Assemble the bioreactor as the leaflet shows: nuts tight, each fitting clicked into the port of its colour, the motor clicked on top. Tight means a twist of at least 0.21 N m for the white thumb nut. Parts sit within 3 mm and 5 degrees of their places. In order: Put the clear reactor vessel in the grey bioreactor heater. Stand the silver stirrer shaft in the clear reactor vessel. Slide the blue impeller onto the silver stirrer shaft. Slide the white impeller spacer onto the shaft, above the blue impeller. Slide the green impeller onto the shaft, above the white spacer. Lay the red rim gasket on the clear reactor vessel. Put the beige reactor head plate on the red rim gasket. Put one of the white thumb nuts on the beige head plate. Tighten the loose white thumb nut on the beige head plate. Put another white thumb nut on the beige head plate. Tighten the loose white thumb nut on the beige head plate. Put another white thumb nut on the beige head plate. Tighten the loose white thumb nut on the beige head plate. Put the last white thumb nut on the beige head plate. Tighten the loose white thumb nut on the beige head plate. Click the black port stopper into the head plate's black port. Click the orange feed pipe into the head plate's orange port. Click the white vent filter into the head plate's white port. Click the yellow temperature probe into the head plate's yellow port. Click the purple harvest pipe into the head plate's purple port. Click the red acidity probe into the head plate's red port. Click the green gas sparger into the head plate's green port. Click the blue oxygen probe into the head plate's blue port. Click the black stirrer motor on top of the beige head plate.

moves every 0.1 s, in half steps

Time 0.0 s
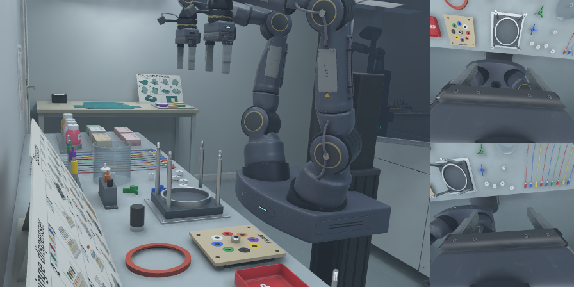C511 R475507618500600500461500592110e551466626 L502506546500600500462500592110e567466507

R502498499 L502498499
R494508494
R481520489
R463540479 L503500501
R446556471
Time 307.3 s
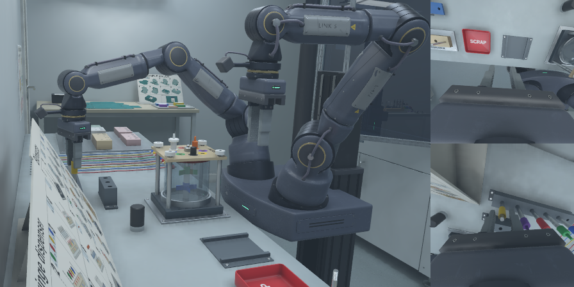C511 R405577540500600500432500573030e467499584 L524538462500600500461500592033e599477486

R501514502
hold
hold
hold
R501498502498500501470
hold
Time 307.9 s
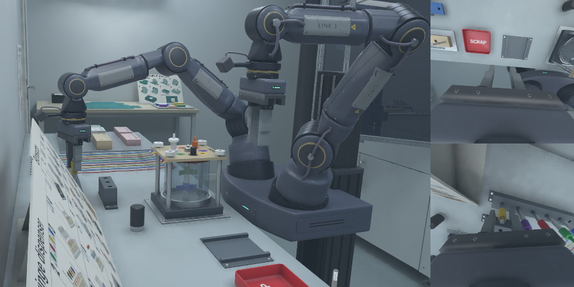C511 R405578540500600500432500573030e467499584 L524538462500600500461500592033e599477486

hold
hold
hold
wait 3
R502482503
R502462503
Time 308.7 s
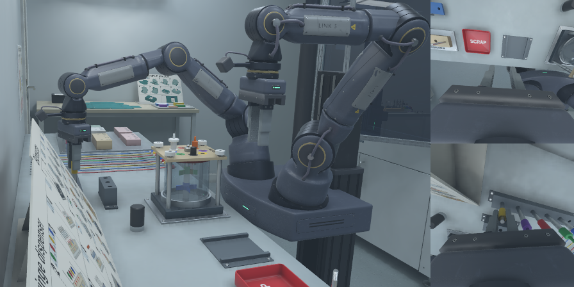C511 R405577540500600500432500573016e467498584 L524538462500600500461500592033e599477486

R503448501
R504444500
R514440503
R528436503
R554434503
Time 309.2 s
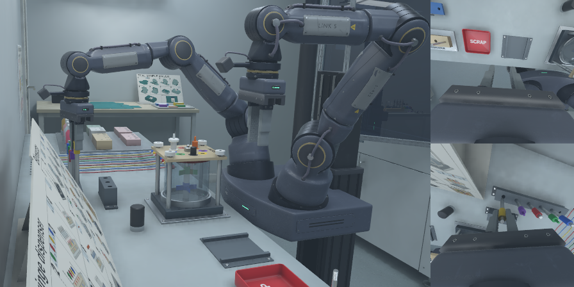C511 R408562540500600500432500573016e471493586 L524538462500600500461500592033e599477486

R574432500
R587432502
R588438503
R590438504
R592440503
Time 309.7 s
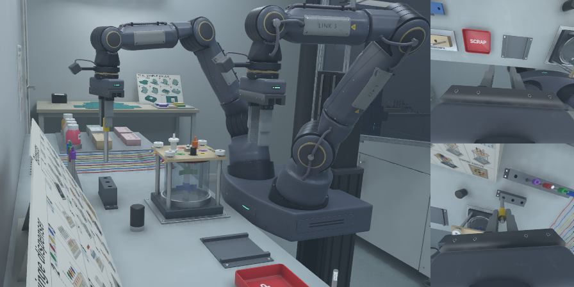C511 R430545540499600500432500573016e487478594 L525538462500600500461500592033e599477486

R591442501
R591444501
R594446502
R592448503
R585458503
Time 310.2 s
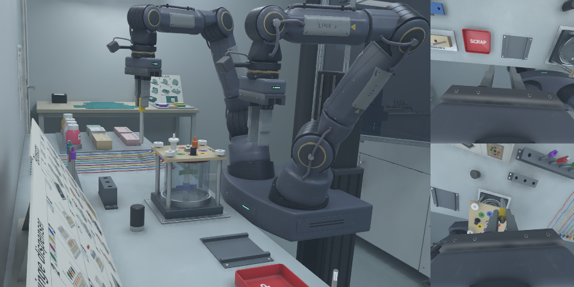C511 R454530540499600500432500573016e501469604 L525538462500600500461500592033e599477486

R579470501
R584484501
R596494502
R604498502
R604502502
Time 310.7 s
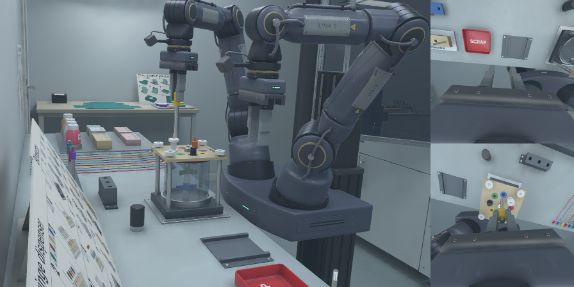C511 R478527540499600500432500573016e509466612 L524538462500600500461500592033e599477486

R592512503
R573522503
R544528502501502497500
R518528503
R506518501
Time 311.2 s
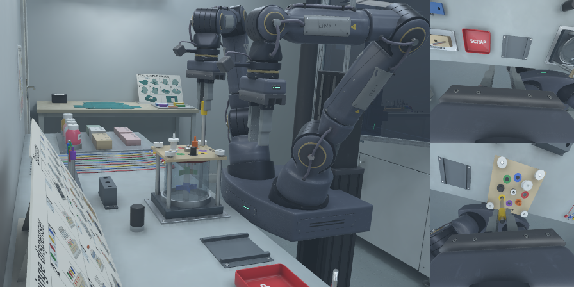C511 R495533540500600500432500574016e513466616 L525538462500600500461500592033e599477486

hold
hold
R499498503
R499502503
R499506503
R501508502
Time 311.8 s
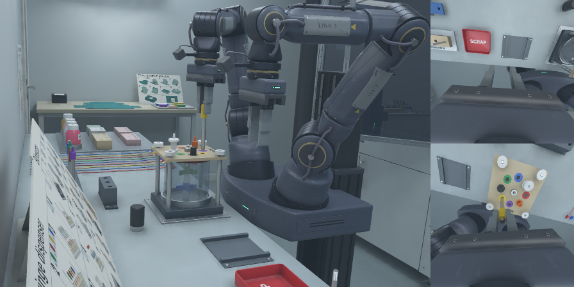C511 R494534540500600500432500574016e513466616 L525538462500600500461500592033e599477486

R501508502
R501508502
R501510502
R501510502
R499508503
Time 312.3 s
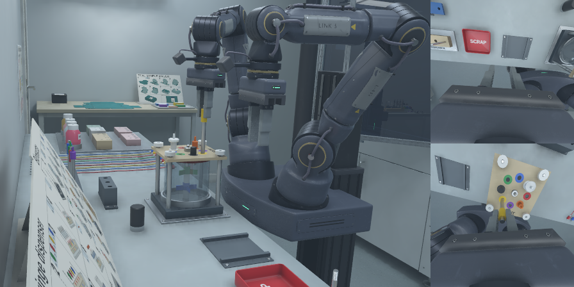C511 R495537540500600500432500574016e512466615 L525538462500600500461500592033e599477486

R500506504
R502506503
hold
hold
hold
R501516502
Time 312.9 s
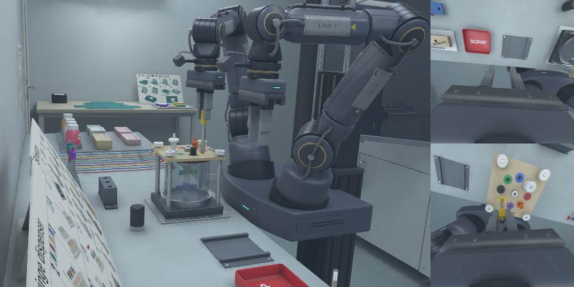C511 R495538540500600500432500574016e512466615 L525538462500600500461500592033e599477486

R501536502
R501552502
R501562502
R501564502e500500478
R501558502
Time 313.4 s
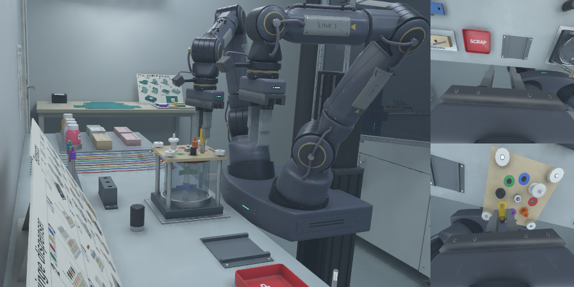C511 R494553540501600500432500574016e511466611 L524538462500600500461500592033e599477486

R501542502
R501526502
R501514502
R501510502
hold
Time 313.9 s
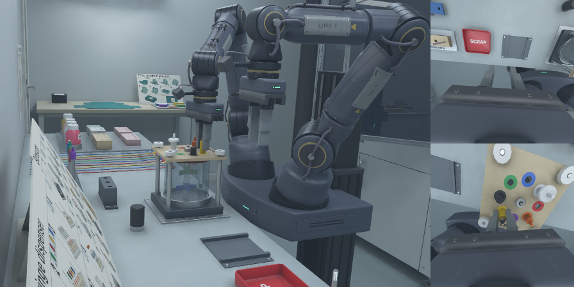C511 R495559540500600500432500574016e511466609 L525538463500600500461500592033e599477486

hold
R500504500
R500500500
R500498500
R500496500
hold
hold
R501500502
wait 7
R501500502500500500515
R501500502500500500510
hold
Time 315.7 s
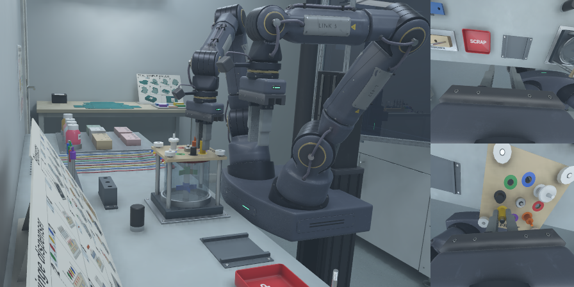C511 R495559540500600500432500574016e511466609 L525538462500600500461500592033e599477486

hold
hold
hold
hold
hold
R501476502500500500505
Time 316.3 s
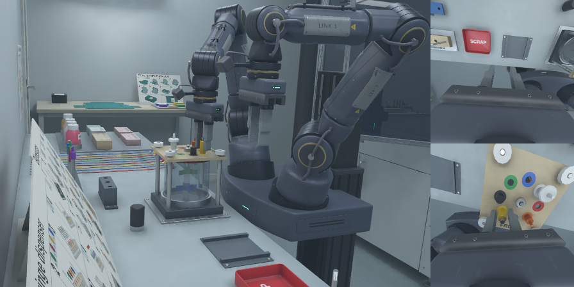C511 R495559540500600500432500574026e511466609 L525538462500600500461500592033e599477486

R499452503
R499442503
R492444503
R464458507
R431472511
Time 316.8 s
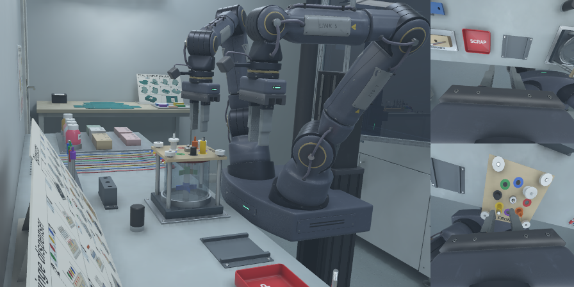C511 R489546541500600500432500574031e512466613 L525538462500600500461500592033e599477486

R407486514
R395498515
R393506514
R391508515
R392510517
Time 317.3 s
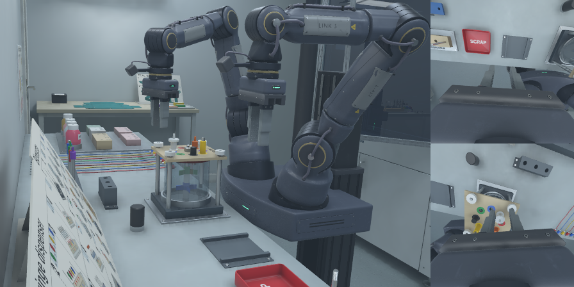C511 R461546544501600500432500574031e504468608 L524538462500600500461500592033e599477486

R391512515
R391514515
R394516516
R394518516
R395518515
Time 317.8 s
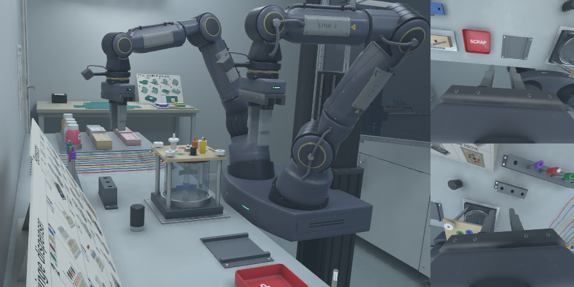C511 R431550548501600501432500574031e490475599 L524538462500600500461500592033e599477486

R395520515
R395524515
R397528514
R406534513
R433540510
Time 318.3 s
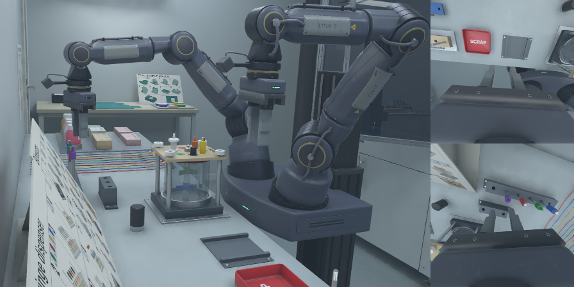C511 R403559551501600501432500574031e472490591 L524538462500600500461500592033e599477486

R461544506
R485546503
R497548502
R501544502
R503534501498498501500
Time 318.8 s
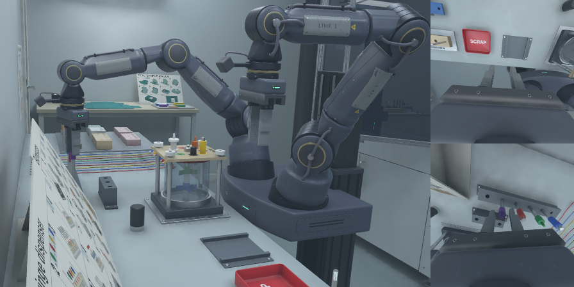C511 R400571552500600500432500574031e467496590 L524538462500600500461500592033e599477486

R503520501
hold
hold
hold
R501498502500502500470
hold
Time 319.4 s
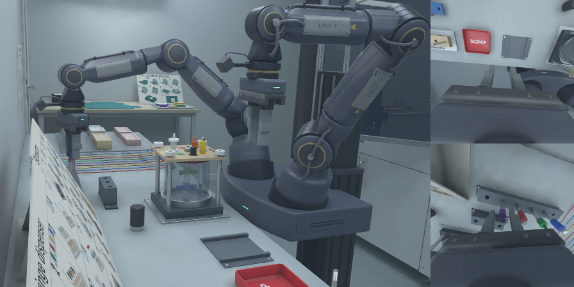C511 R400573552500600500432500574031e466496590 L524538462500600500461500592033e599477486

R501498502500500500500
hold
hold
hold
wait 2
R501482502
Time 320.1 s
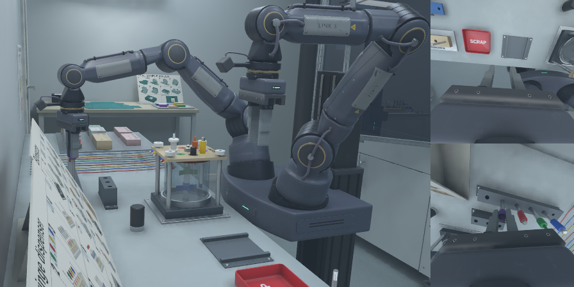C511 R400572552500600500432500573016e466497590 L524538462500600500461500592033e599477486

R501462502
R503448501
R506442501
R514436503500496500500
R527430502500492500500
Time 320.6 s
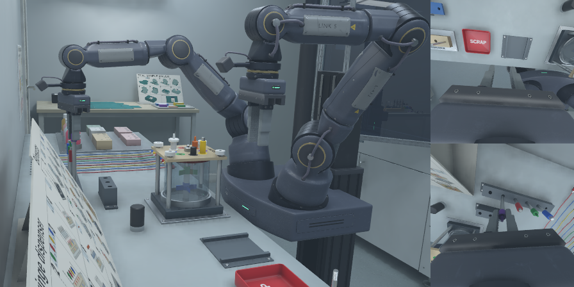C511 R402558552500600500431500572016e469493591 L524538462500600500461500592033e599477486

R550424501500484500500
R568424499500478500500
R580426499500476500500
R584428501500476500500
R585432500502474499500
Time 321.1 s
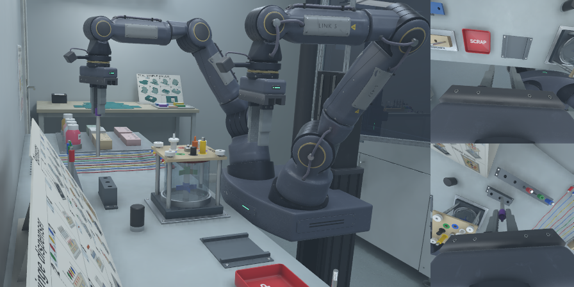C511 R421538551499600500417500556016e482480598 L525538462500600500461500592033e599477486

R585434500502474499500
R585436500499474498500
R590436499499472498500
R590438499502472499500
R590438499502472499500
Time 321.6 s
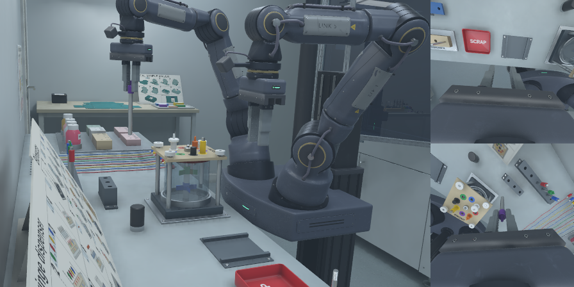C511 R444521550500600500406500533016e496471607 L524538462500600500461500592033e599477486

R590442499500474500500
R585450500499476498500
R578466500499478498500
R575484499500480500500
R585502500500478500500
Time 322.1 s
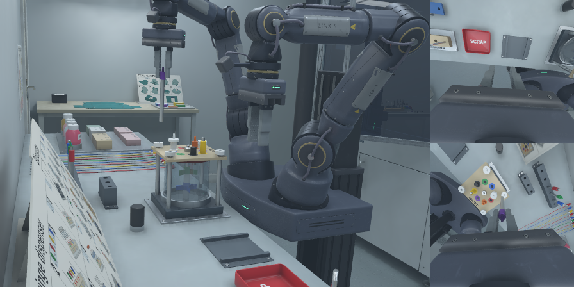C511 R466512550499600500401499512016e505468615 L524538462500600500461500592033e599477486

R597514500500474500500
R604524500500474500500
R600532500501476497500
R587544499501478497500
R568552499499482498500
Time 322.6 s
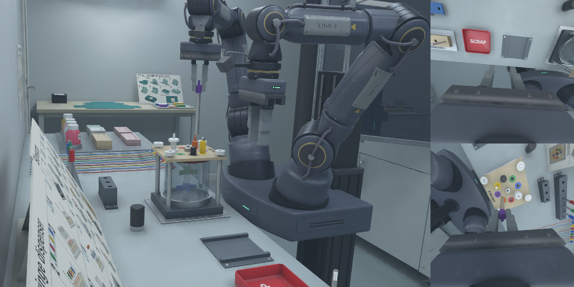C511 R492521549500600500401500490016e512467624 L525538462500600500461500592033e599477486

R539544501500490500500
R515534502500496500500
R504518502
hold
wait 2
R500502500
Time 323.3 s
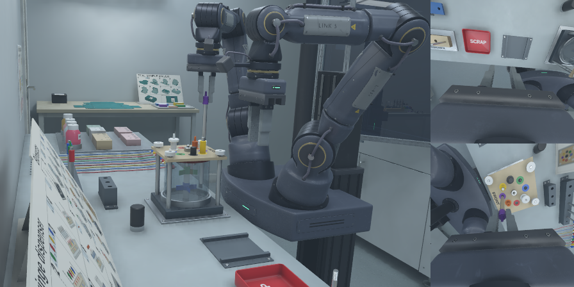C511 R495527549500600500401500487016e513467625 L525538462500600500461500592033e599477486

R500506500
R499508503
R499508503
R501508502
R501508502
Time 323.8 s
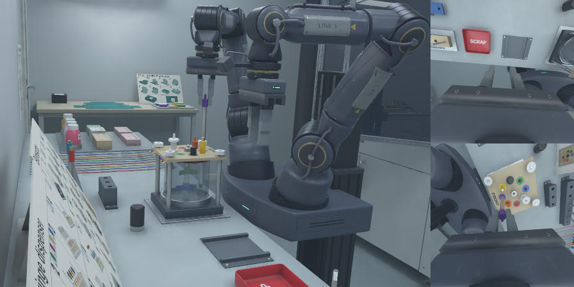C511 R495530549500600500401500487016e512467625 L525538462500600500461500592033e599477486

R501510502
R501510502
R502508503
R502506503
R501506502
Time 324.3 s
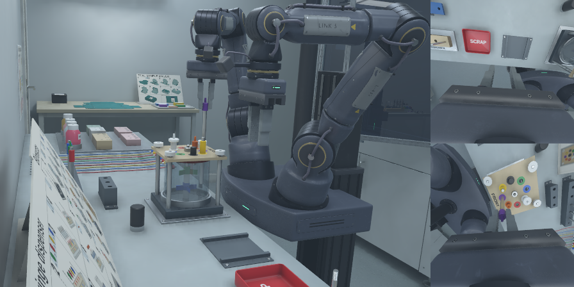C511 R495532549500600500401500487016e512467625 L525538462500600500461500592033e599477486

hold
hold
hold
R501516502
R501534502
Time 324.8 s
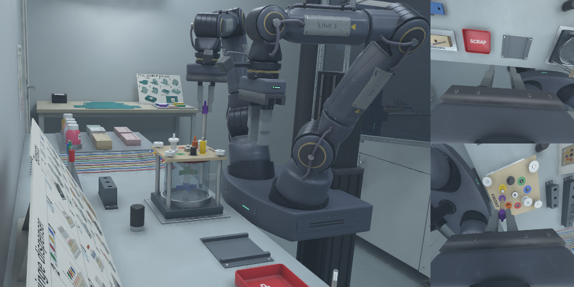C511 R495534549500600500401500487016e512467625 L525538462500600500461500592033e599477486

R501552502
R501562502
R501568502
R501566502
R501562502e497498481
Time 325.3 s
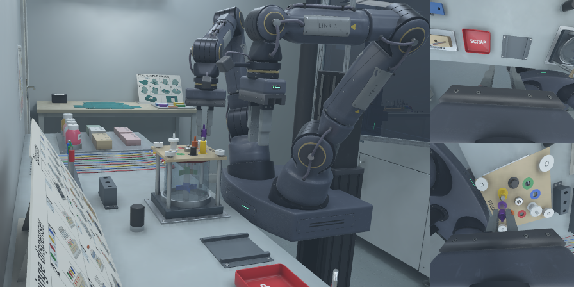C511 R495553549500600500401500487016e510467621 L524538462500600500461500592033e599477486

R501556502
R501542502
R501526502
R501514502
R501510502
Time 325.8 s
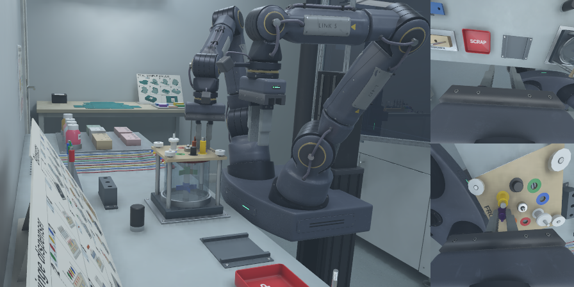C511 R495561549500600500401500487016e509467617 L525538463500600500461500592033e599477486

hold
hold
R500502500
R500500500
R500498500
R500496500
hold
hold
R501500502
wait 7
R501500502500500500515
R501500502500500500510
hold
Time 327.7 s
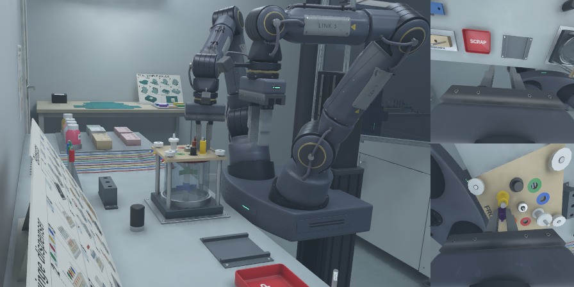C511 R495561549500600500401500487016e509467617 L525538462500600500461500592033e599477486

hold
hold
hold
hold
hold
R501476502500500500505
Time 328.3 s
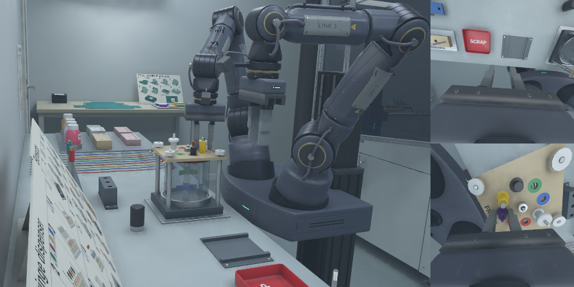C511 R495561549500600500401500487026e509467617 L525538462500600500461500592033e599477486

R501454502
R498444501
R491444504498502501500
R464454507500510500500
R434466512500520500500
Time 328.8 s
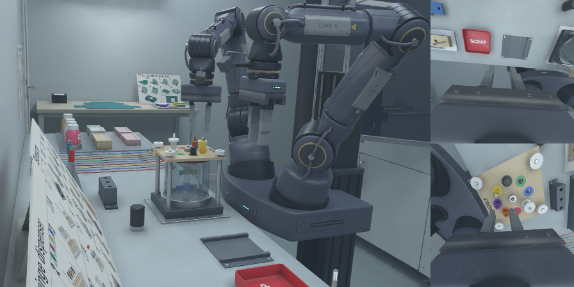C511 R489547550500600500400500492031e511467622 L525538462500600500461500592033e599477486

R410480515500528500500
R401492516500530500500
R397500516500532500500
R397504516500530500500
R397508516500530500500
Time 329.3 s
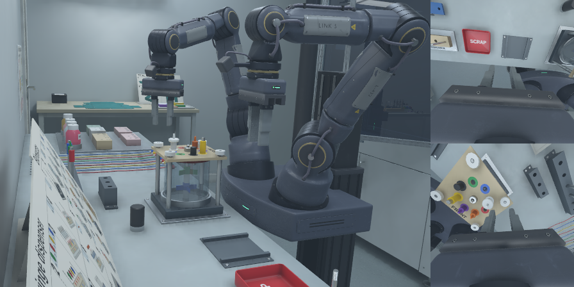C511 R461546554501600500402501520031e505468617 L524538462500600500461500592033e599477486

R397510516499532503500
R399512517499532503500
R399516517501532502500
R397518516500532500500
R397520516498532501500
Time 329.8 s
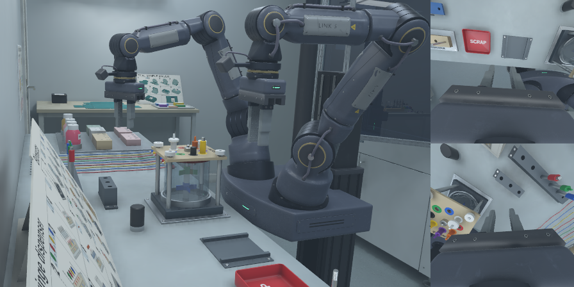C511 R433550558501600500412501548031e493473608 L524538462500600500461500592033e599477486

R397522516499532503500
R399522517499530503500
R401524516500530500500
R401528516500530500500
R409534513499528503500
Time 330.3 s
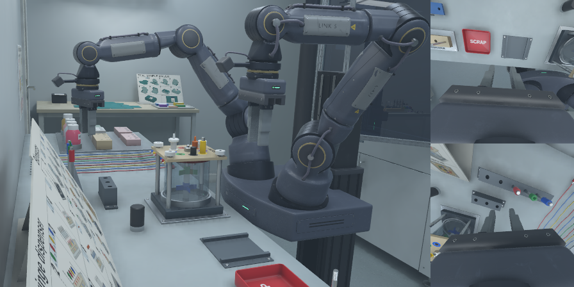C511 R406558562501600500430501571031e476485598 L524538462500600500461500592033e599477486

R419538514499526503500
R444540510498518501500
R473542506498510501500
R489546502
R498548501
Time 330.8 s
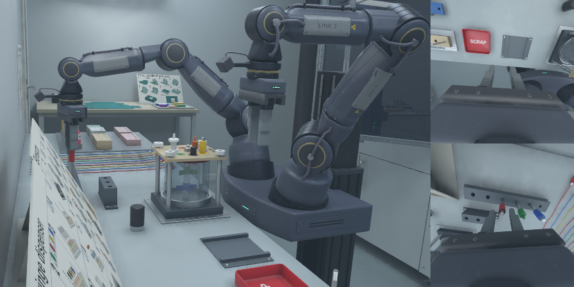C511 R395568563500600499439501579031e466496594 L524538463500600500461500592033e599477486

R503542501
R503532501
R501516502
hold
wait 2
R503498501500500500470
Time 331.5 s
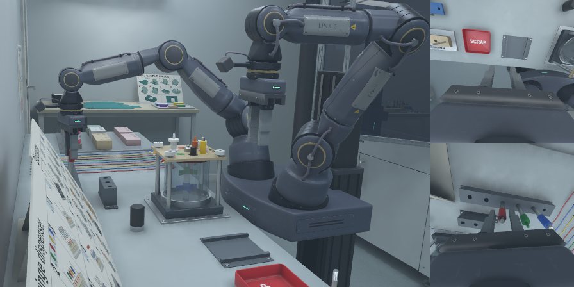C511 R395576563500600499439501579031e465497594 L524538462500600500461500592033e599477486

hold
hold
hold
hold
hold
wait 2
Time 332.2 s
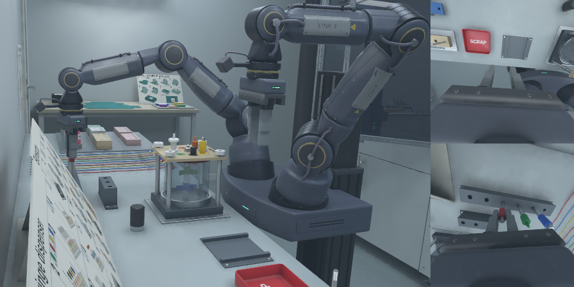C511 R395576563500600499439500579016e465497594 L524538462500600500461500592033e599477486

hold
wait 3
R501482502
R501462502
R501448502
R504442502
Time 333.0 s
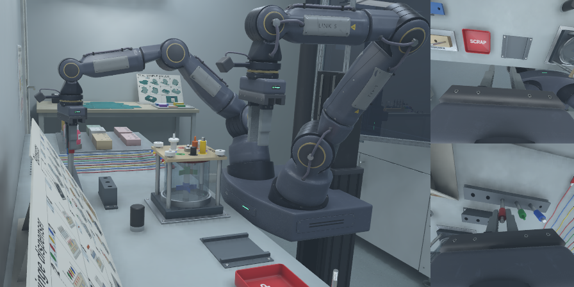C511 R395567563500600499439501579016e466496594 L524538462500600500461500592033e599477486

R514436500
R528426499
R548422498
R566418496
R575422495
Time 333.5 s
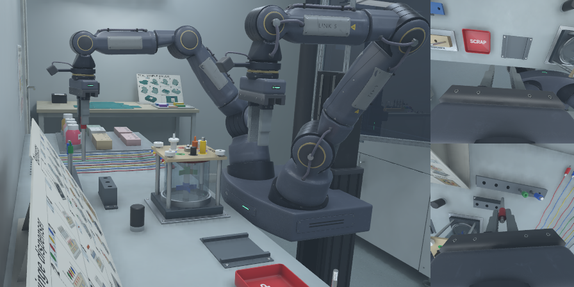C511 R407547562500600499439500579016e475485597 L524538462500600500461500592033e599477486

R581424493
R582428495
R584430494e562460519
R587432494
R588434493
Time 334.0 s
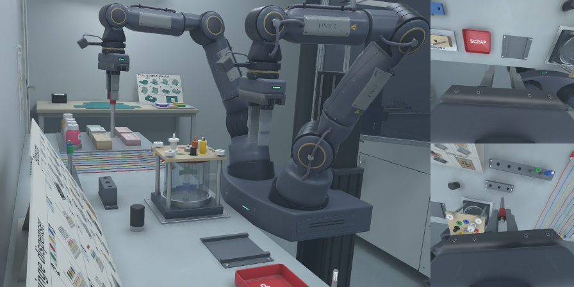C511 R429528560499600499439500579016e492473604 L525538462500600500461500592033e599477486

R588440493
R593446493
R597452492
R602458492
R602472492
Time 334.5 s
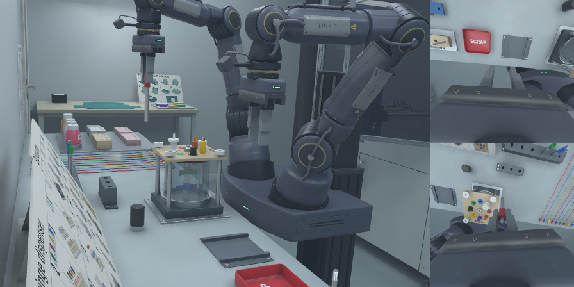C511 R455515557500600499439500579016e506468615 L525538462500600500461500592033e599477486

R604486492
R600508493
R593530493
R571554495
R544566498
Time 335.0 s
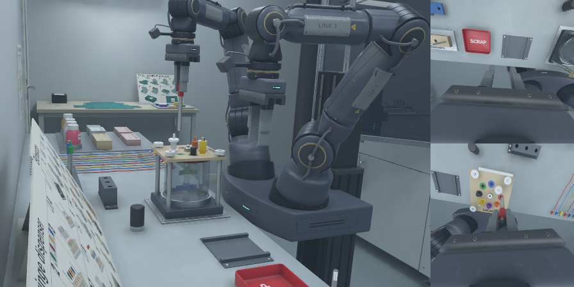C511 R478523555500600500439500579016e514467625 L525538462500600500461500592033e599477486

R522556500
R507536500
R503518501
hold
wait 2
R500500504
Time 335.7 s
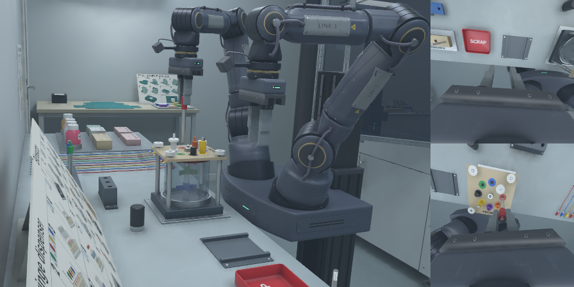C511 R479530555500600499439501579016e514467626 L525538462500600500461500592033e599477486

R502504503
R502508503
R501508502
R501508502
R501510502
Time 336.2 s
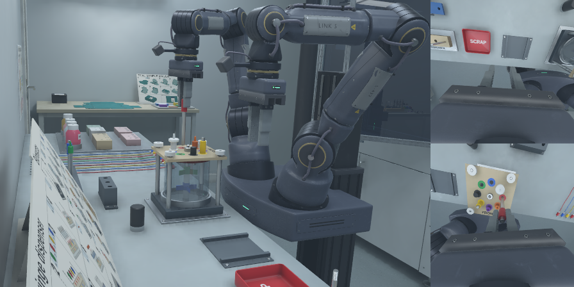C511 R480532555500600499439500579016e514467626 L524538462500600500461500592033e599477486

R501510502
R502508503
R501508502
R501506502
R501504502
